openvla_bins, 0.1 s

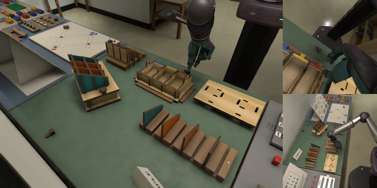R 199 -116 699, -12 81 57, 63 -38 68, 22, tips 14 28 124, 23 65 125, 7 65 125, -10 40 66, -21 39 59. Base. Camera 1277, -2 -72 -69

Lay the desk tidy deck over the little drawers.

148 135 121 112 119 138 59 128 128 128 128 128 128 128 128 128 128 128 128 128 128 128 128 128 128
